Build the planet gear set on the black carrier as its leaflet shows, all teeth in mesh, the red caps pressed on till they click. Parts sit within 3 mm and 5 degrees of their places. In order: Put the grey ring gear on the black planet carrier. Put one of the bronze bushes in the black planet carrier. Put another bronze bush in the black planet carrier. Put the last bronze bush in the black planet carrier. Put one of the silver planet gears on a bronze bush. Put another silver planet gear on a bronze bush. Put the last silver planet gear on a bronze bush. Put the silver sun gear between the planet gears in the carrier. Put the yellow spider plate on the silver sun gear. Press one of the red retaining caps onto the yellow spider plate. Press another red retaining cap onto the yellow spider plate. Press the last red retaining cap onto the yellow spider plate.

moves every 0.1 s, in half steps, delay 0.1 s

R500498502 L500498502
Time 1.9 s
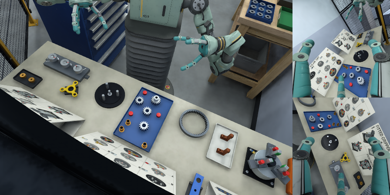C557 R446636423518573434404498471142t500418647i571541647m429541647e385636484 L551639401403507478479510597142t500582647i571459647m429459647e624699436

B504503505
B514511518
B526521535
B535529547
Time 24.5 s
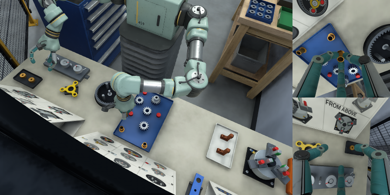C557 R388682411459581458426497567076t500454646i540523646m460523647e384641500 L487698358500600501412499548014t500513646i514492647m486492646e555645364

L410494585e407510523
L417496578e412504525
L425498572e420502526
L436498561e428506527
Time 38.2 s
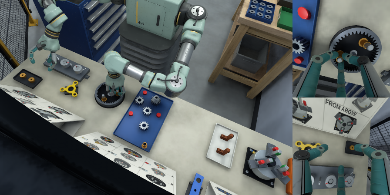C557 R388682411459581458426497567076t500454646i540523646m460523647e384641500 L477710391500600500410500456013t500511646i515491646m486491646e544659370

L502512500e498498500
L502510502e498498500
L504506502e500492498
L504502502e498498500
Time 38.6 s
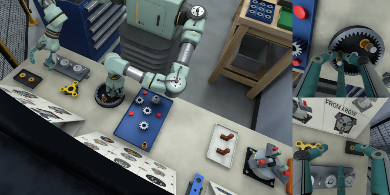C557 R388682411459581458426497567076t500454646i540523646m460523647e384641500 L477712391500600500410500456013t500511646i515491646m486491646e544659370

hold
Lt500493496i485506492m512506494
hold
hold
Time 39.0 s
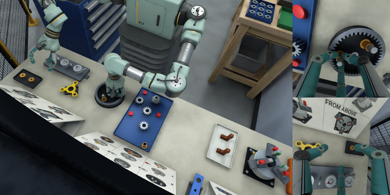C557 R388682411459581458426497567076t500454646i540523646m460523647e384641500 L477713391500600500410500456013t500511646i515492646m486492646e544659370

Lt500496498i492503496m507503497
Lt500499500i499500500m501500500
Lt500501500i502499500m499499500
Lt500502500i502498500m498498500
Lt500503500i503498500m497498500
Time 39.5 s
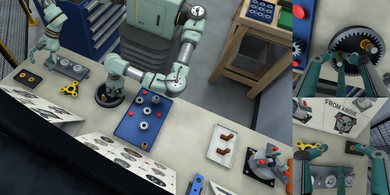C557 R388682411459581458426497567076t500454646i540523646m460523647e384641500 L477713391500600500410500456017t500513647i516491646m485491646e544659370

Lt500510500i506496500m494496500
Lt500516500i514491500m489493500
Lt500514500i516490501m492495500
Li516490501m495497500
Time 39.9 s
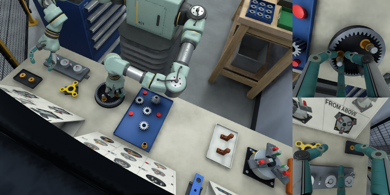C557 R388682411459581458426497567076t500454646i540523646m460523647e384641500 L477713391500600500410500456034t500525647i521489645m477486646e544658370

Li514490502
Li514491502
Li511493503
L504494500
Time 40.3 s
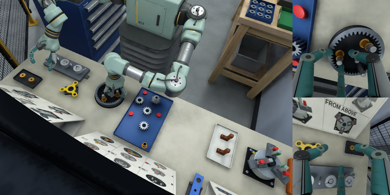C557 R388682411459581458426497567076t500454646i540523646m460523647e384641500 L477712391500600500410500456048t500530647i532481645m474485646e544658370

L502478500i505497503
L506454496500498500500i500500502
L513426483500496500500i491505500
L527420462500492500500i490506499
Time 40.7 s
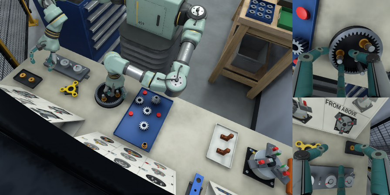C557 R388682411459581458426497567076t500454646i540523646m460523647e384641500 L477708390500600500411500455052t500530647i536479648m474485646e544654369

L545440431500488500500i492505499
L561466403500484500500i495503499
L570486387500484500500
L574494382500484500500e577496488
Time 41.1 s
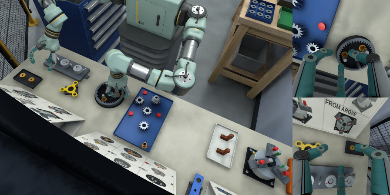C557 R388682411459581458426497567076t500454646i540523646m460523647e384641500 L484699378500600500414500449045t500530647i527484647m474485646e555647365

L574496382500484500500e570494491
L572498384500484500500e560492494
L572498382498482500500e556490496
L572496382498482500500
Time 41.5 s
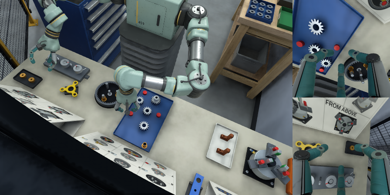C557 R388682411459581458426497567076t500454646i540523646m460523647e384641500 L496699357500600501419500441044t500530647i526485646m474485646e567646363

L572498384500482500500
L570498389500484500500
L565498397498486500500
L558502410498488500500
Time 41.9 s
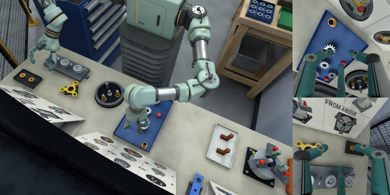C557 R388682411459581458426497567076t500454646i540523646m460523647e384641500 L507698337500600501426501433044t500530647i526485646m474485646e573643363

L549512424498488500500
L538522441
L527534460498494500500
L516536477
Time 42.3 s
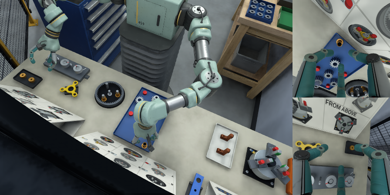C557 R388682411459581458426497567076t500454646i540523646m460523647e384641500 L514701323500600501430500428044t500530647i526485646m474485646e573644363

L509532491
L504520498
L502510502
hold
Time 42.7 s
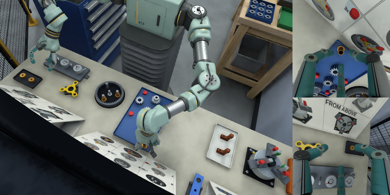C557 R388682411459581458426497567076t500454646i540523646m460523647e384641500 L515707321500600500431500428044t500530647i526485646m474485646e573647363

hold
hold
L504510504t500497500i498502500m502502500
L504522506t500495500i496502500m504503500
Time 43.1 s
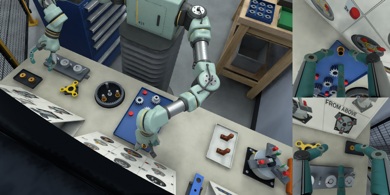C557 R388682411459581458426497567076t500454646i540523646m460523647e384641500 L515707321500600500431500428043t500529647i526485646m475485646e573647363

L504532506t500495500i496502500
L504534506t500495500i496502500m504502500
L504528504t500495500i496502500m504502500
L502520504t500495500i496502500m504502500
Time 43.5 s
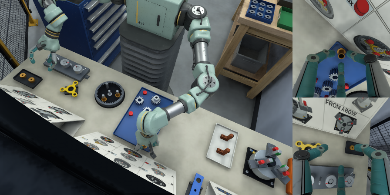C557 R388682411459581458426497567076t500454646i540523646m460523647e384641500 L516713322500600500431500428032t500523647i521488646m479488646e573650363

Lt500495500i496502500m504502500
L502502502t500495500i496503500m504502500
Lt500495500i496503500m504502500
Lt500495500i496503500m504503500
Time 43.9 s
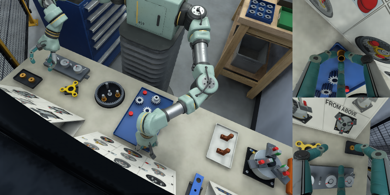C557 R388682411459581458426497567076t500454646i540523646m460523647e384641500 L516715322500600500431500428021t500517647i517490647m484490647e573651364

Lt500495500i496502500m504503500
Lt500495500i496502500m504503500
Lt500498499i497502499m502501499
Lt500495497i493505496m507504496
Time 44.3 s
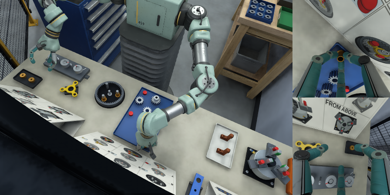C557 R388682411459581458426497567076t500454646i540523646m460523647e384641500 L516714322500600500431500428016t500514648i515491647m486492647e573651364

Lt500491495i488507493m512506493
Lt500490495i487507493m512507493
Li488507493
hold
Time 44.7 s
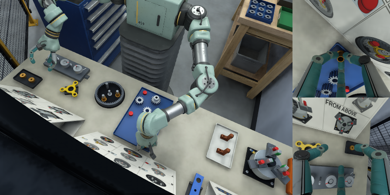C557 R388682411459581458426497567076t500454646i540523646m460523647e384641500 L516715322500600500431500428014t500513646i514492646m486492646e573651364

L502490502
L502478502
L502456502
L502436504
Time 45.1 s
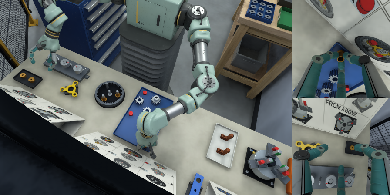C557 R388682411459581458426497567076t500454646i540523646m460523647e384641500 L516712322500600500431500428014t500513646i514492646m486493646e574650363

L491422517
L475418540e494462496
L455434569e486476497
L439460593e474496498
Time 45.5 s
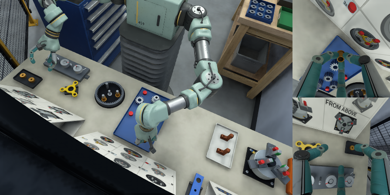C557 R388682411459581458426497567076t500454646i540523646m460523647e384641500 L512699327500600500431499428014t500513646i514492646m486493646e574643363

L429482605
L426494610
L426498612
L426498612
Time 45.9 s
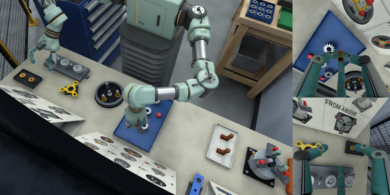C557 R388682411459581458426497567076t500454646i540523646m460523647e384641500 L500697345500600499431499428014t500513646i514492646m486493646e568644363

L426498612m512505494
L426496612
L426496610
L426498612
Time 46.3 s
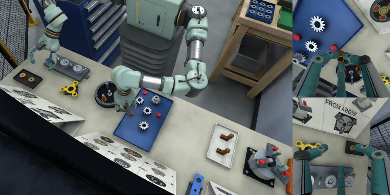C557 R388682411459581458426497567076t500454646i540523646m460523647e384641500 L487697365500600499431500428014t500513646i514492646m486492646e557646364

L428498610e413522520
L428498608
L433496603
L439498595
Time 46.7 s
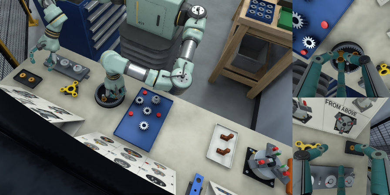C557 R388682411459581458426497567076t500454646i540523646m460523647e384641500 L475697384500600499431500428014t500513646i514492646m486492646e543649368

L446498584
L451498574
L460500563
L468502552e455498521
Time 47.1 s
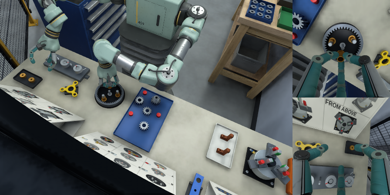C557 R388682411459581458426497567076t500454646i540523646m460523647e384641500 L466697397500600500431500428014t500513646i514492646m486492646e531650373

L477506538e467498516
L486508525e479502512
L493508515502500502500e488504507
L499506508e492504505
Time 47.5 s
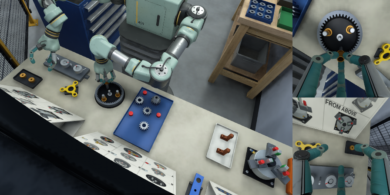C557 R388682411459581458426497567076t500454646i540523646m460523647e384641500 L462699402500600500431500428014t500513646i514492646m486492646e527650376

Le496502502
hold
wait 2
L504498502
L504502502
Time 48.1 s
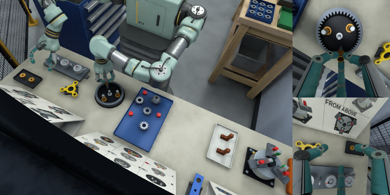C557 R388682411459581458426497567076t500454646i540523646m460523647e384641500 L462700403500600500431500428014t500513646i514492646m486492646e527650376

L502508500498500500500
L502510500
L502512502
L504512502
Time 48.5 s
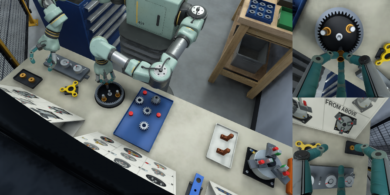C557 R388682411459581458426497567076t500454646i540523646m460523647e384641500 L462702403500600500431500428014t500513646i514492646m486492646e527651376

L504512502
L504512502i488506494
L502512502
L502512502
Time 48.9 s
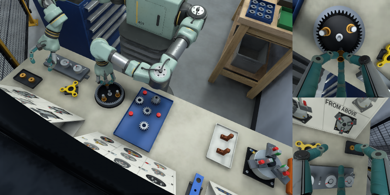C557 R388682411459581458426497567076t500454646i540523646m460523647e384641500 L462704403500600500431500428014t500513646i514492646m486492646e527653376

L502512500
L502510500
L504510500
L504512502
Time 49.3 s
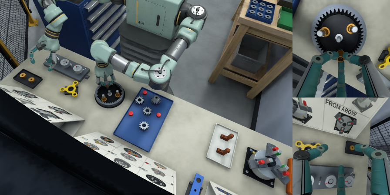C557 R388682411459581458426497567076t500454646i540523646m460523647e384641500 L462706403500600500431500428014t500513646i514492646m486492646e527654376

L504512502
L502512502
L502512502
L502512502
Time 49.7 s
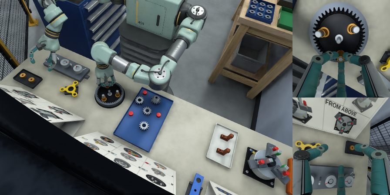C557 R388682411459581458426497567076t500454646i540523646m460523647e384641500 L462709403500600500431500428014t500513646i514492646m486492646e527656377

L502512502
L502510500
L504512500
L504510502
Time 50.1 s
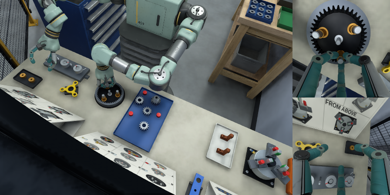C557 R388682411459581458426497567076t500454646i540523646m460523647e384641500 L462711403500600500431500428014t500513646i514492646m486492646e528658377

L504508502
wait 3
Lt500495498i493503497m507503497
Lt500499500i499500500m501500500
Lt500501500i501499500m499499500
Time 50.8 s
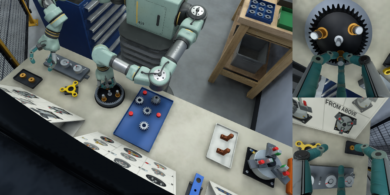C557 R388682411459581458426497567076t500454646i540523646m460523647e384641500 L462713403500600500431500428014t500514647i514492646m487492646e528659377

Lt500503500i502499500m497498500
Lt500504499i503498499m496498500
Lt500509500i506496500m493496501
Lt500516500i513493500m483490501
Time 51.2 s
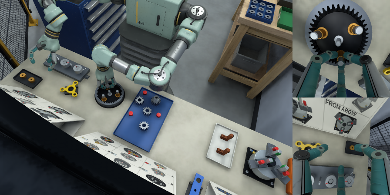C557 R388682411459581458426497567076t500454646i540523646m460523647e384641500 L462713403500600500431500428020t500517646i517490646m485492645e528659377

Lt500522500i519489500m473484500
L502498502t500523500i520489500m465478499
Li514492500m464479499
Li507496500m475485499
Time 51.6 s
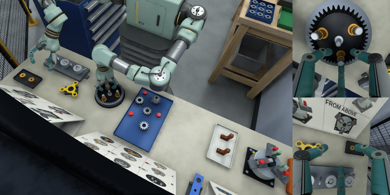C557 R388682411459581458426497567076t500454646i540523646m460523647e384641500 L462712403500600500431500428070t500542647i536479647m460477645e528659377

Lm501501501
Lm511507503
L504494502m513508503
L504486502m508505501
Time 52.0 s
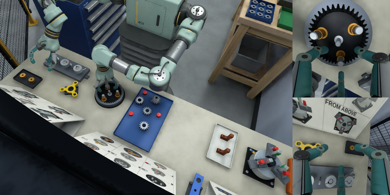C557 R388682411459581458426497567076t500454646i540523646m460523647e384641500 L462713403500600500431500428081t500547647i540477647m454473646e528659377

L502472502
L506450496m502501500
L515426487
L536422465
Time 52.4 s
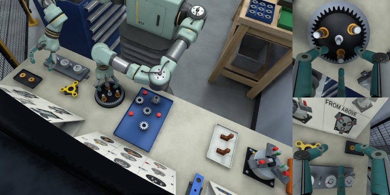C557 R388682411459581458426497567076t500454646i540523646m460523647e384641500 L463708402500600500431500428077t500547647i540477647m459477646e528654376

L562442439
L582468418
L593486407502502500500
L597494403
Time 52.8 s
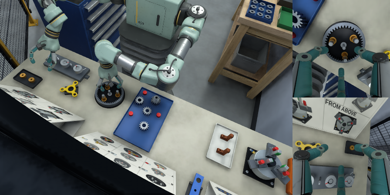C557 R388682411459581458426497567076t500454646i540523646m460523647e384641500 L472699391499600500431499428077t500547647i540477647m460477647e541647369

L597496403
L595496403
L595498403500502500500
L597498403e598494491
